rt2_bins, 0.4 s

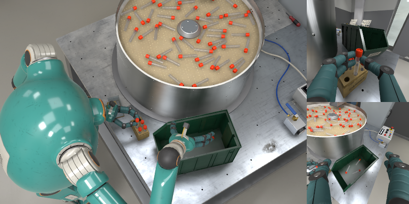R 459 -227 1105, 65 50 -57, 68 -71 15, 126, tips 0 -75 146, 12 74 147, -12 74 147. L 334 26 807, 78 -61 -11, -61 -79 7, 8, tips 0 12 145, 12 -13 146, -12 -12 146. Base. Camera 13 -798 2522, 22 45 -87, 93 -37 4

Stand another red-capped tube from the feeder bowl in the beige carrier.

0 128 128 128 128 128 128 0 128 128 128 128 128 128 128 128 128 128 129 120 122 127 128 255 128 128 128 128 128 128 128 128 128 128 128 128
